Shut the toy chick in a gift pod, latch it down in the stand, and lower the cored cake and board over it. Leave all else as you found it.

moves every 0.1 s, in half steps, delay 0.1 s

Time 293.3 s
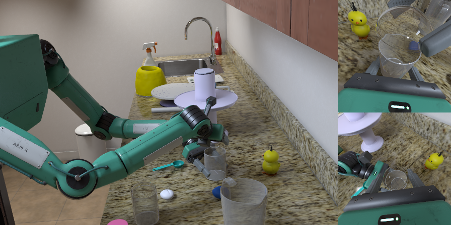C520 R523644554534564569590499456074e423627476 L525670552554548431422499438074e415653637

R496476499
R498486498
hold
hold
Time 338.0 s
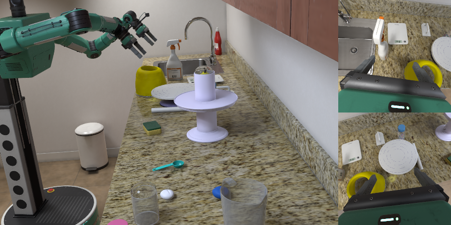C520 R455610777563577489487496401110e391549696 L469609872565576493486503401110e362618907

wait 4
R496506499 L497506497
R496518501 L497516495
R495536503500500498500 L494534491500500498500
R493554504 L493552489
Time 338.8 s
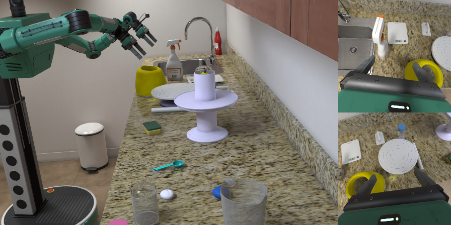C520 R455612777563577489487496401110e391550696 L469611872565576493486503401110e361618907

R491568504500502498500 L493568489500502498500
R493574504 L495574489e473538488
R493580504500502498500 L496578491500500498500
R494580501499500496500 L496580491499500496500
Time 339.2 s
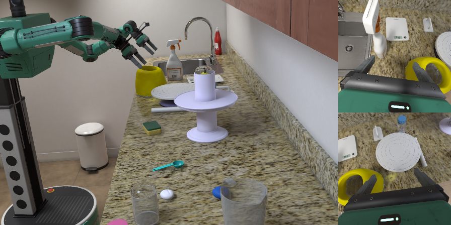C520 R454626778564576488486496401110e393558699 L468625870566575492485502401110e355625906

R494580501501500496500 L496580493
R494580501e504546520 L497578495502500498500
R496580501500502498500 L497578495502500498500
R496578499499502496500 L497578497499500496500
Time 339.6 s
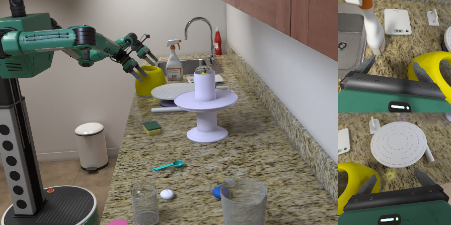C520 R453645779566574488485496401110e394569702 L468643868567574492485503401110e348632904

R496580499 L497580497
R498576498 L497576497500500498500
R498566498500500498500 L497566497
R498556498 L496554499
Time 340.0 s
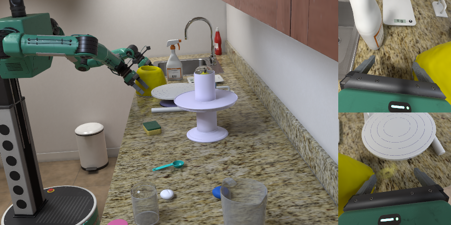C520 R453663780567573487484496401110e394581706 L468661868568572492485502401110e343638900

R498540498e497524515 L496540499500500498500
R496528499 L498526498
R498518498 L498518498
R498514498 L498514498
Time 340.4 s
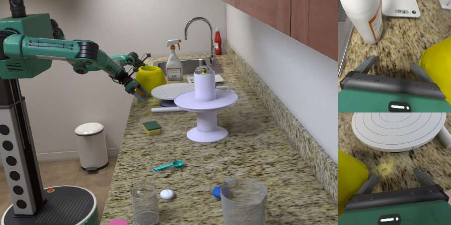C520 R453673780567573486484496401110e393587709 L468671868569572491485502401110e341641898

R497508497
R497506497500500500500 L498500498
hold
hold
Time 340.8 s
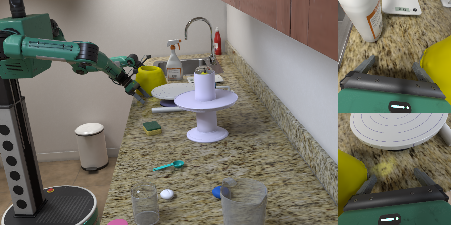C520 R453674780568572487484497401110e393588709 L468673868569572491485502401110e340642898

hold
R499502504 L498500492
R501502512 L499500486
R502502518500500500500 L498500482
R505502521 L500502480498500500500
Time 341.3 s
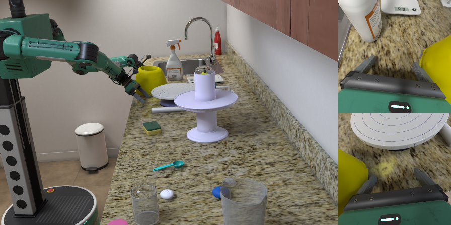C520 R453674781568572487484497401109e393588710 L468673867569572491485502401110e340642897

R505500523502500500500 L499502478
R507500521 L501500475498500500500
R508500525 L500500471496502501500
R509500531504498499500 L499500469
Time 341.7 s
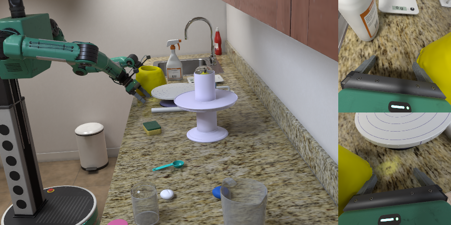C520 R454674784568572487484497401106e392590713 L467673865569572492486502401107e341643896

L499500469
R504500528506498499500
R504494528 L497494470
R504486528 L497486470
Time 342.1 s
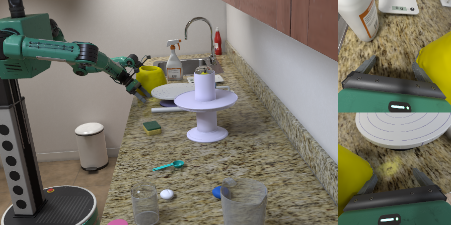C520 R454674784568572486483497401105e392590714 L468673864569572493487503401105e341643895

R502472526 L497474470492504500500
R496460528 L495460468
R492456526 L491456469
R489462525 L489464468
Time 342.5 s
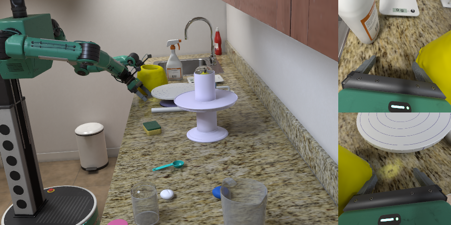C520 R456672784567573484482495402106e393588714 L469671865568573494487504401106e342643896

R492474526 L491478469
hold
hold
hold
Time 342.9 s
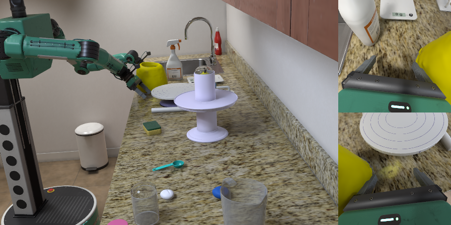C520 R455669784567572483482494402106e393586714 L468667864568573494487504401106e343642897

hold
hold
R494476526 L493482469
R495468526e502484500 L495472468
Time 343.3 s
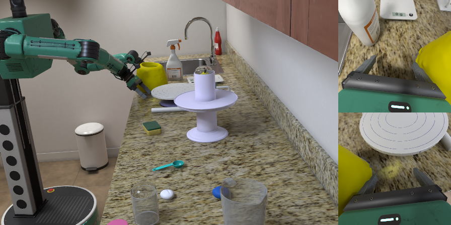C520 R455669784567572483482494402106e393586714 L468667864568573494487504401106e343642897

R499452525 L497456468
R501436522 L498440466
R506418517512496497500 L507422459
R512406510 L514410454489508498500e546486486
